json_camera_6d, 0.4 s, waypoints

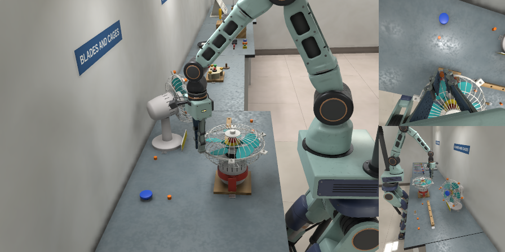R 37 66 1287, 6 88 47, -37 -42 83, 14. Base. Camera 863, -6 -89 -46
{"arm": {"position": [0.037, 0.066, 1.287], "rotation": [-0.927, 0.222, -0.304, -0.372, -0.417, 0.830], "gripper": 0.014}, "base": [0.000, 0.000, 0.000]}

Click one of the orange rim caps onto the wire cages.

{"arm": {"position": [0.039, 0.078, 1.293], "rotation": [-0.926, 0.226, -0.301, -0.371, -0.411, 0.833], "gripper": 0.000}, "base": [0.000, 0.000, 0.000]}
